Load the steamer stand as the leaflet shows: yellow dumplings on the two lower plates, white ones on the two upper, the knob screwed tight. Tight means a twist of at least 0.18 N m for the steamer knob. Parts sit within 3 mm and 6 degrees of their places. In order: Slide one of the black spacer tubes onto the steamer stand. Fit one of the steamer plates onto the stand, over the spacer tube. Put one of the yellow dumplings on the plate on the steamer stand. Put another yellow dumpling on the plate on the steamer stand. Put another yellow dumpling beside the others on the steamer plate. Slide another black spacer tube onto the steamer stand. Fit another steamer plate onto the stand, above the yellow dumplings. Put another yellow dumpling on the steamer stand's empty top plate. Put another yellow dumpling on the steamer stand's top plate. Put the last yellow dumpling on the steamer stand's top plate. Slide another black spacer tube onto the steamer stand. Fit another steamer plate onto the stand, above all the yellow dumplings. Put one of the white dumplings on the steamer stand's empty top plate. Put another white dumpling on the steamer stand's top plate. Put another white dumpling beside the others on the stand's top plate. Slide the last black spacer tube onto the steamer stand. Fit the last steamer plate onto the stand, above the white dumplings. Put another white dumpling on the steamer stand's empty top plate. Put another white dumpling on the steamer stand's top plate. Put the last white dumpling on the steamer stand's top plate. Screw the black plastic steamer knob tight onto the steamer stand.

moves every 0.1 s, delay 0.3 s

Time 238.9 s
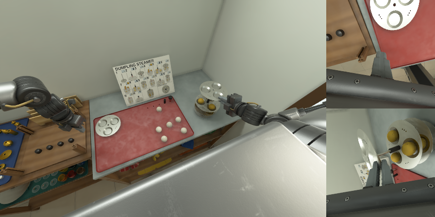C555 R584635361475548584517588455007e645556297 L394645313500600500599500486000e364547268 E478554

R500501499
R500503499
R500506499
R500507500
R500508500
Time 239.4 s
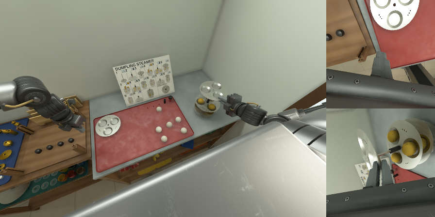C555 R584635361476548585517588455007e645558297 L394645313500600500599500486000e364547268 E478554

R500509500
R500515500500500500500
R500521500
R500529500
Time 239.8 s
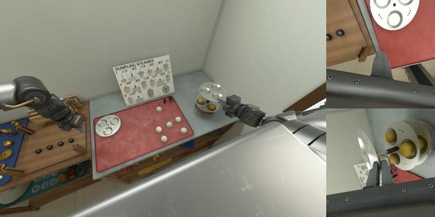C555 R584639361476548585517588455007e646562295 L394644313500600500599500486000e364547268 E478554

R500533499
R500528499
R499518499
R499509499
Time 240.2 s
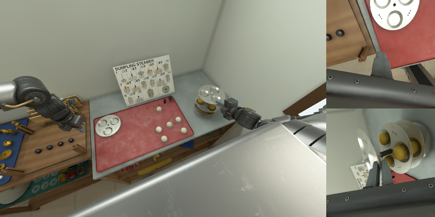C555 R585649362476548584517588455007e646573289 L394644313500600500599500486000e364547268 E478554

hold
hold
hold
hold
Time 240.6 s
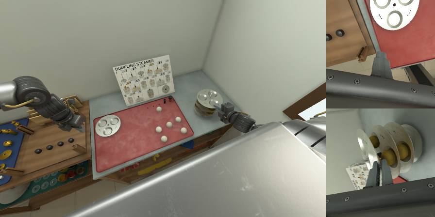C555 R584654361476548584517588455007e645578287 L394644313500600500599500486000e364547268 E478554

hold
R500498499
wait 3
R499499500500499500515
R499499500500499500512
